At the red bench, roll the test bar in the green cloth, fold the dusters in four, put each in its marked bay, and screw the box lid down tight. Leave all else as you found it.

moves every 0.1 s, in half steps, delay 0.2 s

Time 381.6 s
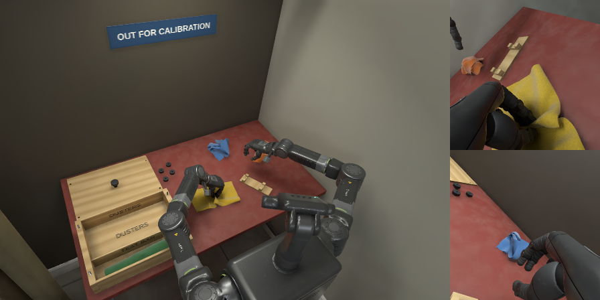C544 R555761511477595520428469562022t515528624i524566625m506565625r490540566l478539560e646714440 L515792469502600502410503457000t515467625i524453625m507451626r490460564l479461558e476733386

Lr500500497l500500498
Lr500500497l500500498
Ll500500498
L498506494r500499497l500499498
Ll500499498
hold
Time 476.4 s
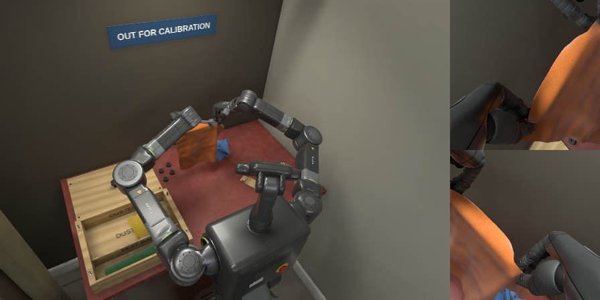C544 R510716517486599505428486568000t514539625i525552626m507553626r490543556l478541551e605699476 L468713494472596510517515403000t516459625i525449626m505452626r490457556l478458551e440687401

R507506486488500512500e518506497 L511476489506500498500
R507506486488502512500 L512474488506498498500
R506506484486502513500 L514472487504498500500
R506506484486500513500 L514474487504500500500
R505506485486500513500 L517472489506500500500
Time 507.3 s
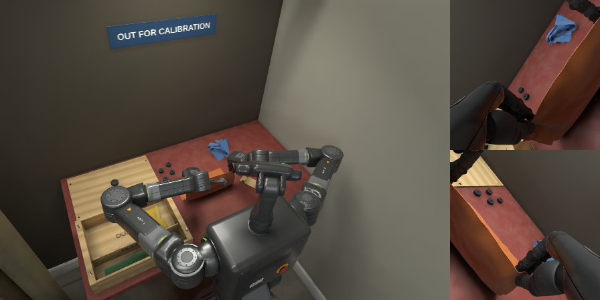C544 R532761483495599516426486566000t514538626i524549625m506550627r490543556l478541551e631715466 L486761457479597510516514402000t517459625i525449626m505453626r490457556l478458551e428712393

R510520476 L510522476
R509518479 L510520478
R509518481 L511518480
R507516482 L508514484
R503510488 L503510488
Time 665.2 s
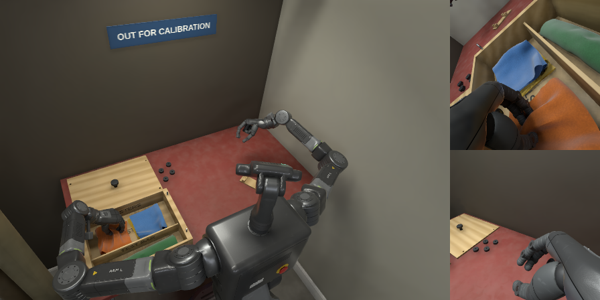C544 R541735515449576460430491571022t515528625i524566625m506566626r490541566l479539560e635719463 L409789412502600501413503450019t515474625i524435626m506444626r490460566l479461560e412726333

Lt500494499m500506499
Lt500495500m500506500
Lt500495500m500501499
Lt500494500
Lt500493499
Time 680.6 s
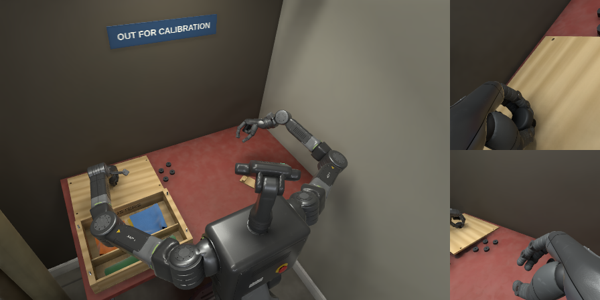C544 R541735515449576459430491571022t515528625i524566625m506566626r490541566l479539560e636719463 L390786475499600500513500401009t515464622i524438624m506442623r490458556l478459551e422729379

L502466495e491484484
L504464494503500503500e490484487
L505464496505500502500e490486487
L502468495505500502500t505477490i496519492r500499500e492490486
L502470495505500502500e492492490
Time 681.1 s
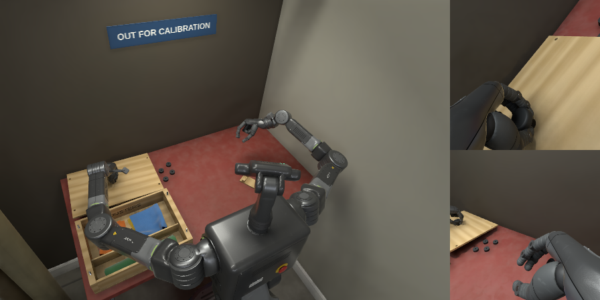C544 R541735515449576460430491571022t515528625i524566625m506566626r490541566l479539560e636719463 L391780474497600504513504401009t514464622i524438624m506442623r490458556l478459551e419727375

L502470495e494492492
L503472497504500500500e495492493
L503474497505500502500
L500478496
L500486496
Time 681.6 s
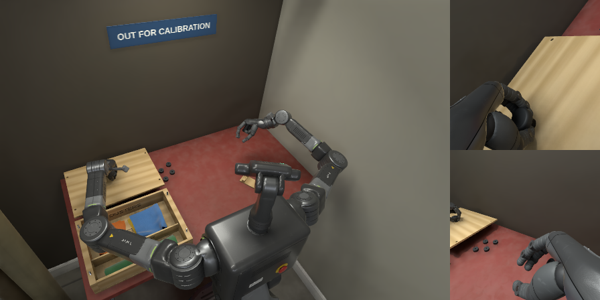C544 R541735515449576459430491571022t515528625i524566625m506566626r490541566l479539560e636719463 L391773474496600507513508401009t515464622i523439624m506443623r490457556l478459551e417725371

hold
hold
hold
hold
hold
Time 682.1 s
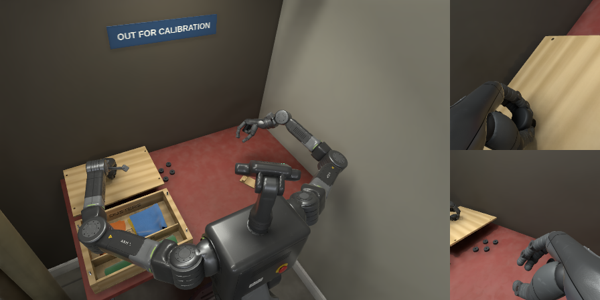C544 R541735515449576459430491571022t515528625i524566625m506566626r490541566l479539560e636719463 L391771474495600509513509401009t515464622i523439624m506442623r490457556l478459551e417724370

L504496498
hold
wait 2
L500486496
L502480495501500502500
L502474495
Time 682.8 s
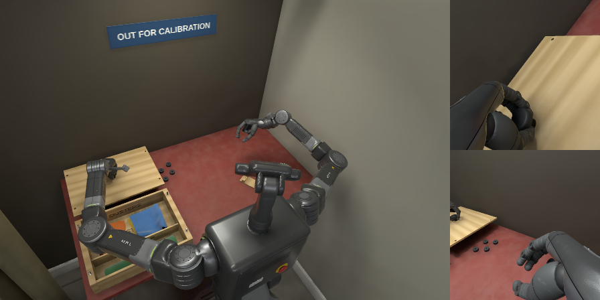C544 R541735515449576459430491571022t515528625i524566625m506566626r490541566l479539560e636719463 L391772474495600509513509401009t515464622i523439624m506442623r490457556l478459551e417724370

L504474494
L502474495503500501500
L503474492
L505472491501500502500
L507470491501500502500
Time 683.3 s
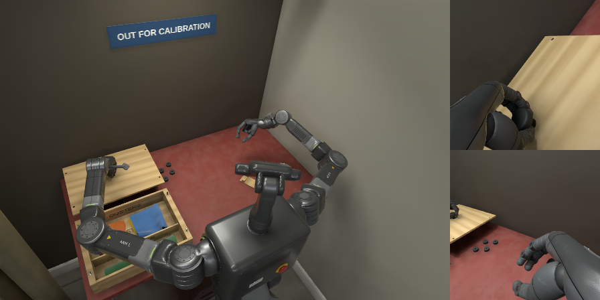C544 R541735515449576459430491571022t515528625i524566625m506566626r490541566l479539560e636719463 L392767473494599510513510401009t515464622i523439624m506442623r490457556l478459551e416723369

L508470488501500502500
L506472484
L509474481
L513476479501500502500
L515476474
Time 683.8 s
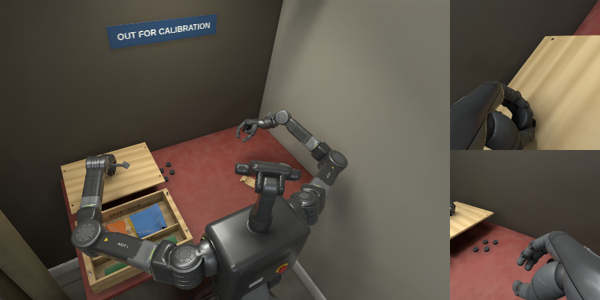C544 R541735515449576459430491571022t515528625i524566625m506566626r490541566l479539560e636719463 L393761470493599510513511401009t515464622i523439624m506442623r490457556l478459551e414721366

L515478470
L518480464
L522484460
L527486456e491490458
L529486451e492488449
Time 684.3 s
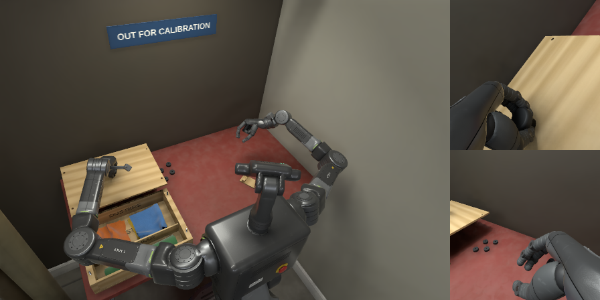C544 R541735515449576459430491571022t515528625i524566625m506566626r490541566l479539560e636719463 L397757463492599510513511401009t515464622i523439624m506442623r490457556l478459551e412719358

L531486446i497520492m500506497e493490447
L532490441e496494443
L535492438e497492442
L537492434
L540494431
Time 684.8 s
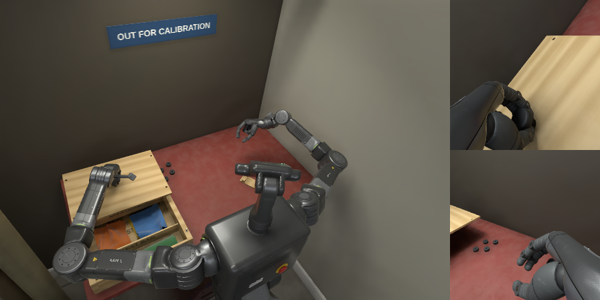C544 R541735515449576459430491571022t515528625i524566625m506566626r490541566l479539560e636719463 L405756450491599510513511402009t515464622i524439624m506442623r490457556l478459551e410717344

L541494428
L541494428
L541496428
L540496431
L539498434499500498500
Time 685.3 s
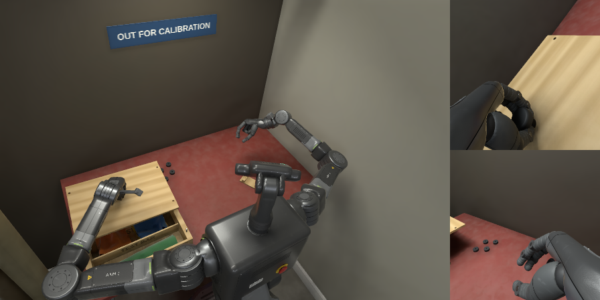C544 R541735515449576459430491571022t515528625i524566625m506566626r490541566l479539560e636719463 L415756432491599510513511402009t515464622i524439624m506442623r490457556l478459551e411715327

L535498438
L532500443
L530502448
L528502453
L523502462
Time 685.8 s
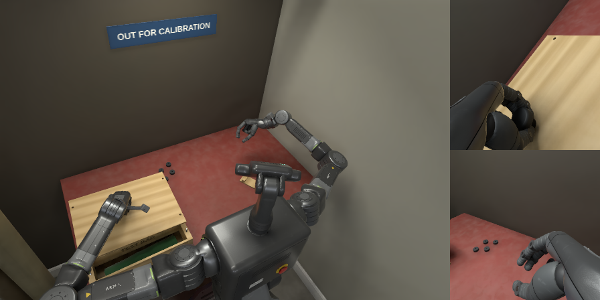C544 R541735515449576460430491571022t515528625i524566625m506566626r490541566l479539560e635719463 L424757416492599510513511402009t515464622i524439624m506442623r490457556l478459551e415711311

L517502469
L513502475
L511504480i496521491
L509504485
L508504488
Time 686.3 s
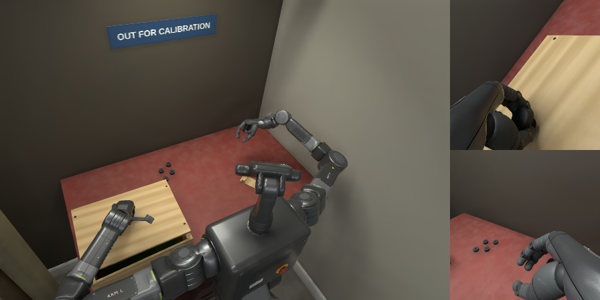C544 R541735515449576460430491571022t515528625i524566625m506566626r490541566l479539560e635719463 L428758408492599510513511402009t515464622i524439624m506442623r490457556l478459551e420707302

L505504491
L504504494
L503502497t506477491i494521491m500506498
L503502497
L503502497
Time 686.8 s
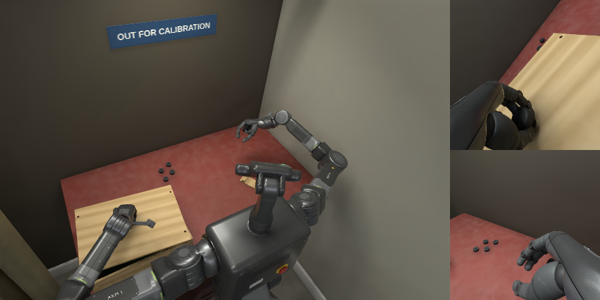C544 R541735515449576460430491571022t515528625i524566625m506566626r490541566l479539560e635719463 L430761405492599510513511401008t514464622i526440624m506443622r490457556l478459551e421706300

L501502497
Lt507476490i492521490
hold
hold
Li497520492m500504498
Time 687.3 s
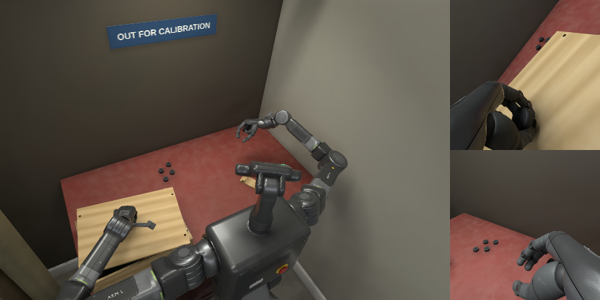C544 R541735515449576460430491571022t515528625i524566625m506566626r490541566l479539560e635719463 L430762405492599510513511401008t514464622i525440624m506443623r490457556l478459551e421706300

hold
hold
Lt502476490i496522491
L503496501
L501496502
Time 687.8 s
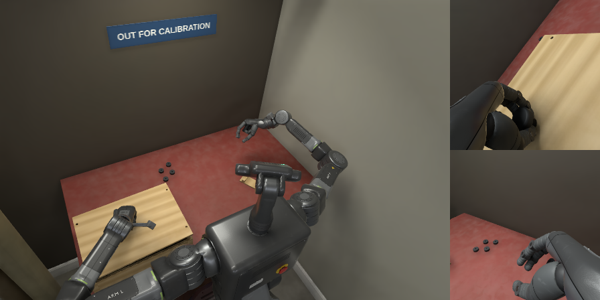C544 R541735515449576460430491571022t515528625i524566625m506566626r490541566l479539560e635719463 L430762405492599510513511401009t517465622i525439624m506443623r490457556l478459551e421706300

Lt505476490i493522490
hold
Li491522489
hold
hold
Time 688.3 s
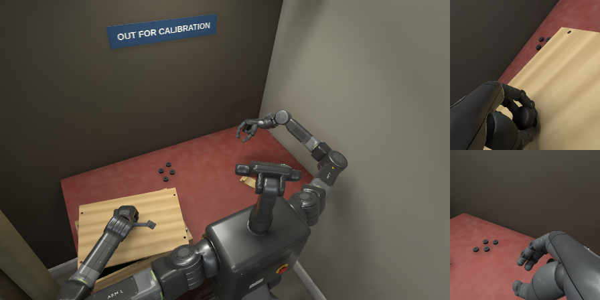C544 R541735515449576460430491571022t515528625i524566625m506566626r490541566l479539560e635719463 L430762405492599510513511401005t514464622i531443623m506444622r490457556l478459551e421707300

L502494499500496500500t509477490i495520491m501504498
Lt506477490i497520492
L502492499499496498500i496522491
L499492498499494498500i494522490m500504498
L497494499499492498500
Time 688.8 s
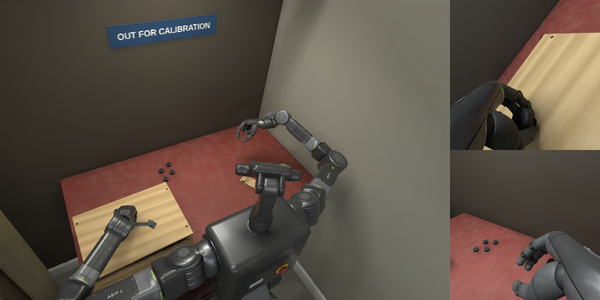C544 R541735515449576460430491571022t515528625i524566625m506566626r490541566l479539560e635719463 L430762405492599509515511402008t517464622i526440624m506443623r490457556l478459551e421707300

L500494500499492498500
L500494500500492500500
L502494499500490500500
L501496497500490500500
L501496497500490500500
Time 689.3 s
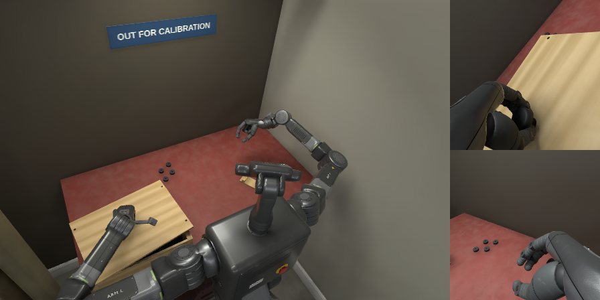C544 R541735515449576460430491571022t515528625i524566625m506566626r490541566l479539560e635719463 L430762405492599508522510403008t517464622i524439624m506443623r490457556l478459551e420707301

L502498499500492500500
L502498499500492500500
L502496499500492500500
hold
Lt504477490i496522490
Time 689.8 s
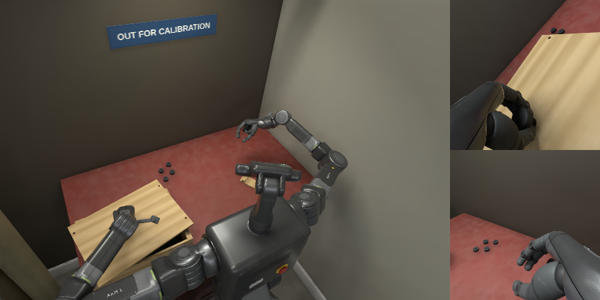C544 R541735515449576460430491571022t515528625i524566625m506566626r490541566l479539560e635719463 L430762405492599507529509405008t517464622i524439624m506443623r490457556l478459551e420708302

hold
Lt503477491i497521492
Li500519493
Lt501478491i501521492
hold
